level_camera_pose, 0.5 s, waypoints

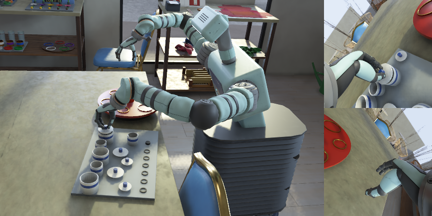R -140 614 1634, 0 100 0, -97 0 -24, 57, tips 13 4 105, 17 74 105, 3 74 105. L -167 683 1093, 0 100 0, 98 0 -18, 7, tips 13 -28 104, 17 -49 105, 3 -46 105. Base. Camera 765, 3 48 88, 100 -7 0
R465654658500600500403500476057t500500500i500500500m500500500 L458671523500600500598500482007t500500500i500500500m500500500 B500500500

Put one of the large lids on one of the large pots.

Rt500499500 L458673524500600500598500482010t500502500i500499500m500499500
